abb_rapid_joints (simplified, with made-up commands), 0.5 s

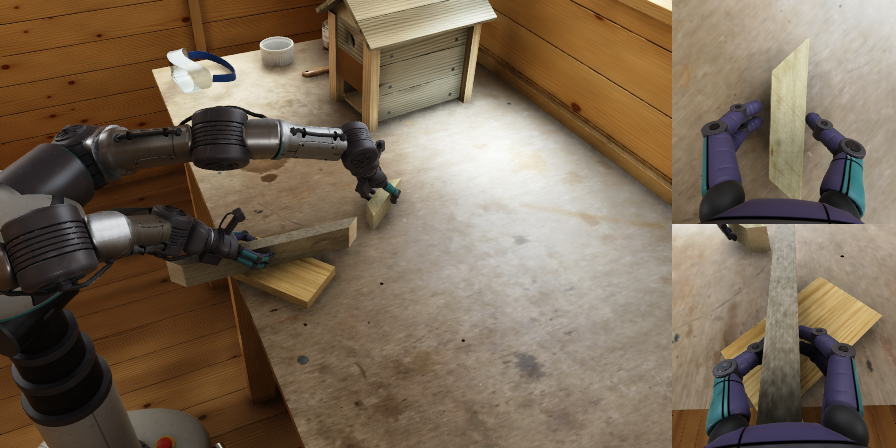R joints 117 -24 60 91 44 39 21, 311 221 48, 56 60 -57, 72 -70 -4, 16, tips 0 -13 94, 8 14 96, -8 14 96. L joints 108 8 -48 52 30 -46 137, 436 454 29, 14 44 -89, 99 -13 9, 35, tips 0 24 95, 8 -23 97, -8 -23 96. Torso joints 202. Camera 710 -410 735, -30 70 -65, 92 38 -1
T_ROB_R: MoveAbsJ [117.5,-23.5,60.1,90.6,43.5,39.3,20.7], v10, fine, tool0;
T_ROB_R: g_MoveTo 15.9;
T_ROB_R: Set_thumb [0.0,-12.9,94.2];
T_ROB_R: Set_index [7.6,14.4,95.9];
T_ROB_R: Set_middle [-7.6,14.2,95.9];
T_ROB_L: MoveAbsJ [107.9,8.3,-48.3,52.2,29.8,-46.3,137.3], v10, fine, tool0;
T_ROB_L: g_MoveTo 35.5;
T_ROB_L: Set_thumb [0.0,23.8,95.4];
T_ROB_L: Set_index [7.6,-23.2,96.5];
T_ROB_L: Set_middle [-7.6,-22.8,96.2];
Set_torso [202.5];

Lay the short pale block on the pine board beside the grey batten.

T_ROB_R: MoveAbsJ [115.3,-22.9,60.8,90.5,42.8,40.7,19.0], v20, fine, tool0;
T_ROB_R: g_MoveTo 18.8;
T_ROB_R: Set_thumb [0.0,-14.0,94.3];
T_ROB_R: Set_index [7.6,15.4,95.9];
T_ROB_R: Set_middle [-7.6,16.0,96.3];
T_ROB_L: MoveAbsJ [106.9,9.2,-48.1,51.0,29.8,-46.2,137.4], v20, fine, tool0;
T_ROB_L: g_MoveTo 6.0;
T_ROB_L: Set_thumb [0.0,-0.3,87.4];
T_ROB_L: Set_index [7.6,-2.7,91.3];
T_ROB_L: Set_middle [-7.6,-2.5,91.0];
Set_torso [201.6];
